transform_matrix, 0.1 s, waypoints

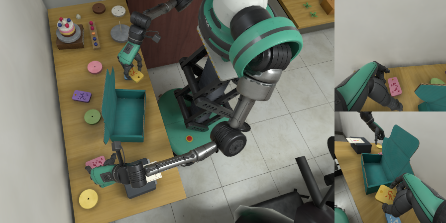R 375 -40 918, -9 22 -97, 87 50 3, 28, tips 15 17 124, 15 76 125, 6 45 63, -10 43 56, -22 42 51. L 587 298 910, 8 -58 -81, -98 -18 4, 64, tips 15 9 124, 16 -97 126, 6 -44 75, -10 -40 66, -21 -39 60. Base. Camera 456 530 1792, -17 -37 -91, -95 29 6
right matrix: -0.490 0.867 -0.095 0.375 0.838 0.498 0.222 -0.040 0.240 0.030 -0.970 0.918; gripper: 0.028; thumb: 0.015 0.017 0.124; index: 0.015 0.076 0.125; middle: 0.006 0.045 0.063; ring: -0.010 0.043 0.056; little: -0.022 0.042 0.051
left matrix: 0.168 -0.983 0.078 0.587 -0.791 -0.182 -0.584 0.298 0.588 0.036 -0.808 0.910; gripper: 0.064; thumb: 0.015 0.009 0.124; index: 0.016 -0.097 0.126; middle: 0.006 -0.044 0.075; ring: -0.010 -0.040 0.066; little: -0.021 -0.039 0.060
base: 0.000 0.000 0.000

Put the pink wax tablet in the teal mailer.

right matrix: -0.189 0.982 -0.006 0.389 0.954 0.185 0.236 0.025 0.232 0.039 -0.972 0.921; gripper: 0.014; thumb: 0.015 0.034 0.121; index: 0.016 0.059 0.122; ring: -0.010 0.042 0.056; little: -0.021 0.041 0.052
left matrix: 0.109 -0.991 0.074 0.611 -0.829 -0.132 -0.544 0.300 0.549 -0.002 -0.836 0.860; gripper: 0.065; index: 0.016 -0.102 0.124
base: 0.000 -0.001 0.000
